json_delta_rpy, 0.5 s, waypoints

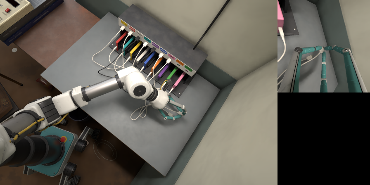R 413 -660 74, 5 -79 -61, -85 -36 40, 13, tips 0 -14 199, 8 5 198, -12 7 200. Base. Camera 180 -464 841, 32 3 -95, 33 -94 8

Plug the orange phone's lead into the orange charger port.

{"arm": {"position": {"x": 27.7, "y": 72.4, "z": 35.8}, "rotation": {"roll": -4.0, "pitch": 1.0, "yaw": 36.7}, "grip": 0.00, "thumb": {"thumb_x": 0.0, "thumb_y": 4.7, "thumb_z": -1.2}, "index": {"index_x": 0.2, "index_y": 0.3, "index_z": 0.1}, "middle": {"middle_x": 5.0, "middle_y": -5.0, "middle_z": -2.0}}}
